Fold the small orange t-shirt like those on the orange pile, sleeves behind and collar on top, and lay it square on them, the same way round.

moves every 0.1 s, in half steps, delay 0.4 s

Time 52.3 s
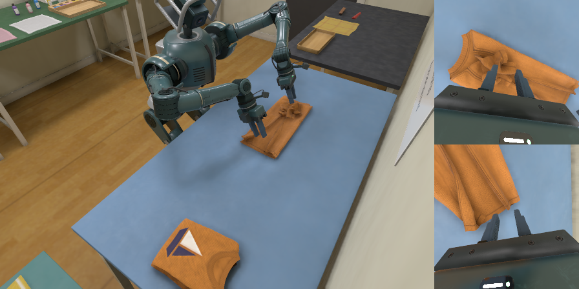C545 R545689462540587472555452431033e461632437 L588687517533592478463491408037e577620604

L496496493
hold
hold
hold
B500496500
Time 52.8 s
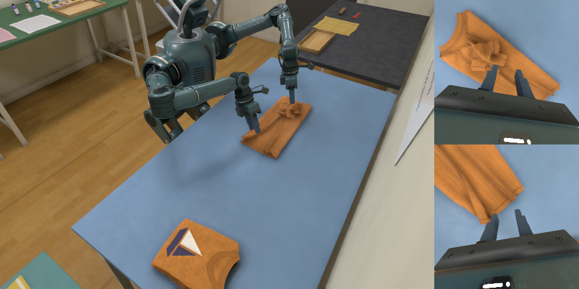C545 R539685465533591477540464416036e458630437 L585682510520597486481490402037e576619593

B500488500
B500479500
B500473500
B500470501
B500471501
B500475500
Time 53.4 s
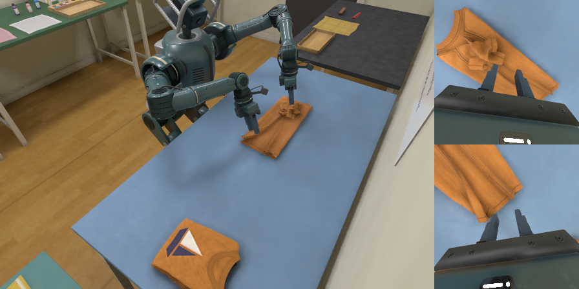C545 R538685462533591476541464416036e457630435 L584682508520597486481489402037e575619591

B500481500
B500489500
hold
hold
R495500505504510499500 L504500499499484504500 B500500500
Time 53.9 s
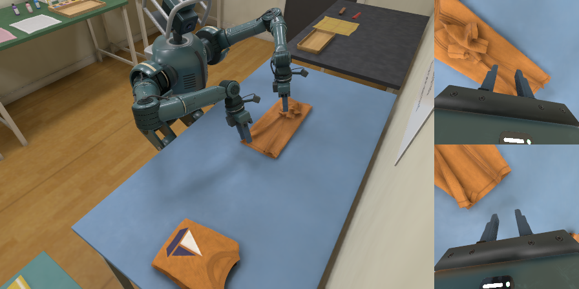C545 R529685450533591477541464416036e449630423 L575682495520597486481490402037e566619579

R488502509507520496500 L505500495496470507500
R486502510509524496500 L504502491496466509500
R488502511509524496500 L506502492496466509500
R490502511509522496500 L506500492496466507500
R490502511509522496500 L504500491496468507497
